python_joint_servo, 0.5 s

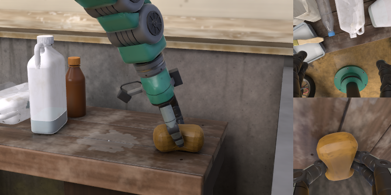R joints -3 35 2 0 -11 17 -34, 934 -282 556, 36 -18 -91, 76 63 18, 32, tips 0 -28 146, 12 22 147, -12 21 147. L joints -1 19 -2 16 2 19 93, 726 179 764, 0 0 -100, 0 -100 0, 126, tips 0 75 145, 12 -74 147, -12 -74 147. Camera 253 -705 855, 77 57 -27, 60 -80 1
right.servo_j([-0.044, 0.616, 0.039, 0.004, -0.189, 0.301, -0.593])
right.gripper.move(0.032)
right.move_thumb(0.000, -0.028, 0.146)
right.move_index(0.012, 0.022, 0.147)
right.move_middle(-0.012, 0.021, 0.147)
left.servo_j([-0.016, 0.334, -0.031, 0.281, 0.039, 0.338, 1.618])
left.gripper.move(0.126)
left.move_thumb(0.000, 0.075, 0.145)
left.move_index(0.012, -0.074, 0.147)
left.move_middle(-0.012, -0.074, 0.147)

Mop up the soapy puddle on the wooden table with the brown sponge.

right.servo_j([-0.044, 0.615, 0.040, 0.006, -0.190, 0.300, -0.592])
right.gripper.move(0.089)
right.move_thumb(0.000, -0.054, 0.146)
right.move_index(0.012, 0.054, 0.147)
right.move_middle(-0.012, 0.053, 0.147)
